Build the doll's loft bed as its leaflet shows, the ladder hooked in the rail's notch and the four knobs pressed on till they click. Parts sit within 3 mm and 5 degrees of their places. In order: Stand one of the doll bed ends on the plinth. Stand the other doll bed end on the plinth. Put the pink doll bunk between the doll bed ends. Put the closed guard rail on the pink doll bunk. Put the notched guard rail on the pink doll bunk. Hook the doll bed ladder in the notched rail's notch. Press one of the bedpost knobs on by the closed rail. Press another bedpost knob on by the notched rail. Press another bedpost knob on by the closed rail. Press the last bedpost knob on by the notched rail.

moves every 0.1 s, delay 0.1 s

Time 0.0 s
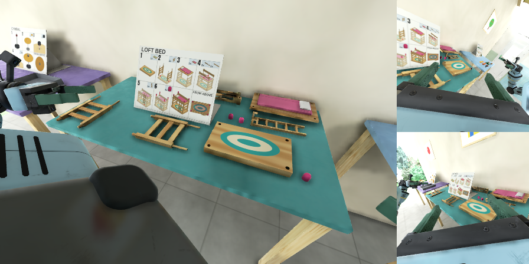C541 R563543276457508590590493544110e596599179 L429550344597507524525472407110e380595271 E546541

hold
E490503
E466509
E432518
E400526
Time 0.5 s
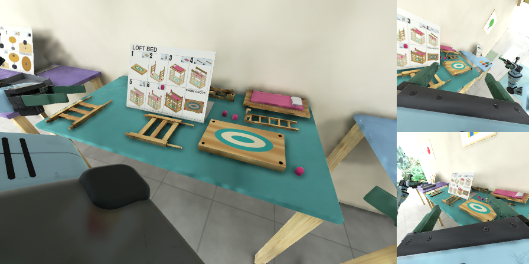C543 R557542284446508584584493554110e601598191 L416549335593507535536472411110e376595257 E540543

E379532
E373533
E385530
E413522
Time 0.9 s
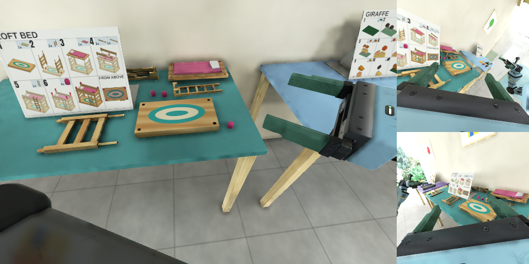C550 R527540304415508552552493585110e607595240 L377546288568507573571472436110e375592201 E514549

E449513
hold
hold
hold
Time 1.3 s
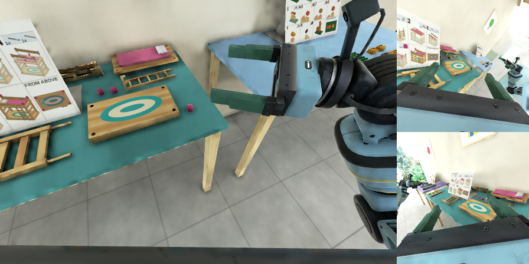C553 R509538309405508531530493595110e601594266 L367545258549507587584472454110e385591173 E500553

hold
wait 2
R505498500498503500500 L505504504500500501500
R511496501495506500500 L511508509500500502500
R518494502491509501500 L520514515500500503500
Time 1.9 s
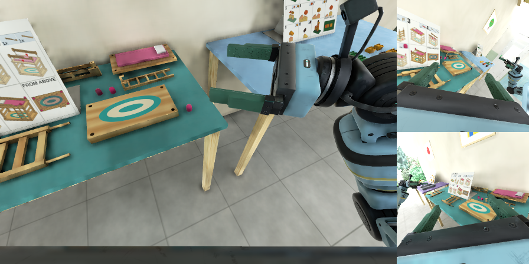C553 R509538309406508532531494595110e602594266 L368546259549507587585473454110e386591173 E500553

R524493503488513501500 L526519521500500504500
R531491503486516501500 L532524526499500505500
R535490503484519501500 L537528530499500505500
R537489503482520501500 L540530532499500506500
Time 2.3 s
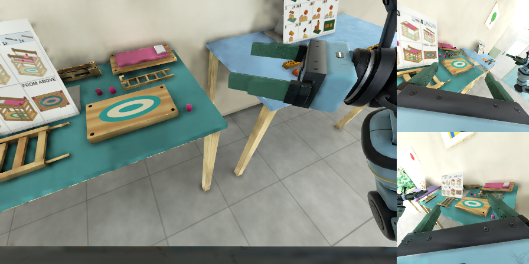C553 R521534311414515549551513585110e610588265 L380555269549511587586478454110e392597173 E500553

R538489503482520501500 L540530532499499506500
R538490502482520501500 L540529534498499505500
R538491501483520501500 L539527535497499504475
R537492500483521501500 L538525537494498502500
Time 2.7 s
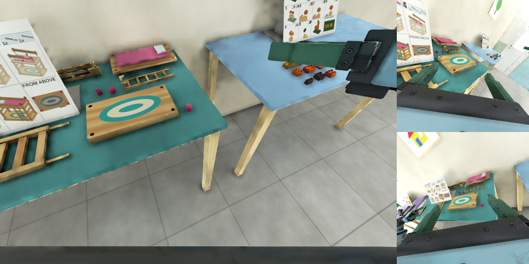C553 R538530312432529567573533560110e618576266 L398567283547516587588484455110e395601176 E500553

R536494499482521501500 L537522539492497500460
R536495499482521502500 L535518540490496499464e475497532
R536496498483522502500e518464496 L534511541488496498463e473499546
R536497496483523501500e526456486 L531497539487495499500
